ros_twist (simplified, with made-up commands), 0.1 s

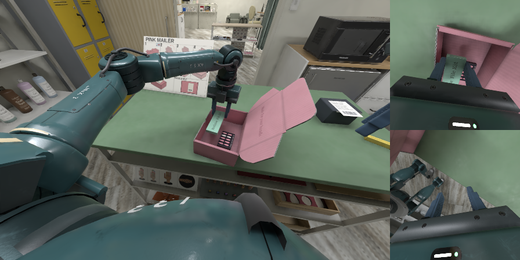R 449 -264 1081, -1 16 -99, 82 -56 -10, 55. L 543 87 949, 0 0 -100, -5 -100 0, 43. Base. Head 21 46. Camera 104 29 1286, 65 25 -71, 36 -93 0

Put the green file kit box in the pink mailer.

right_twist: {linear: {x: 0.000, y: 0.000, z: 0.000}, angular: {x: 0.00, y: 0.00, z: 0.00}}
right_gripper: {position: 0.055}
left_twist: {linear: {x: 0.001, y: -0.004, z: -0.167}, angular: {x: 0.00, y: 0.00, z: 0.00}}
left_gripper: {position: 0.033}
cmd_vel: {linear: {x: 0.000, y: 0.000}, angular: {z: 0.00}}
head: {pan: 0.00, tilt: 0.00}
